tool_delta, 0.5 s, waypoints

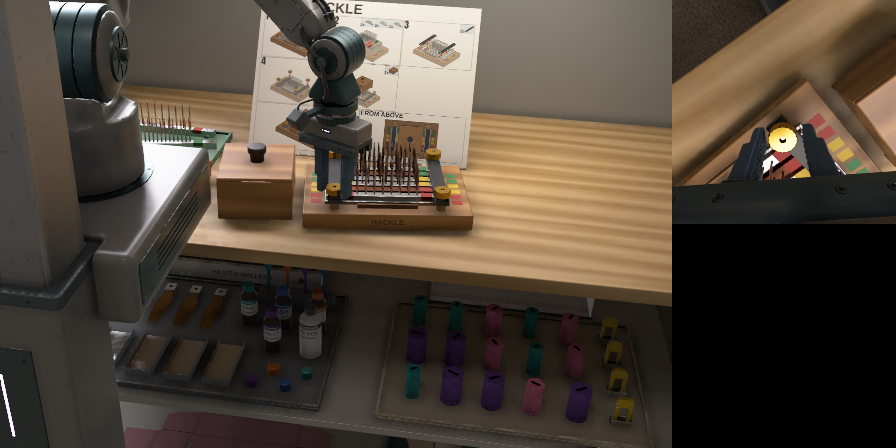R 9 648 1264, 0 100 0, -81 0 58, 36. Base. Camera 716, 1 49 87, 100 -2 0

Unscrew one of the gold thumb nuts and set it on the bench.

R501501500500500640500
